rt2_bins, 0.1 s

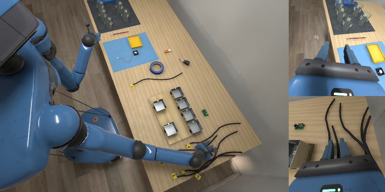R 722 -541 30, 82 7 -57, 8 -100 0, 22. L 378 506 162, 35 74 -57, 91 -42 0, 48. Base. Camera 237 -431 1048, 24 34 -91, 88 -46 6

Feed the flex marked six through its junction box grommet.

0 128 128 126 128 128 128 195 128 128 128 128 128 128 124 128 128 128
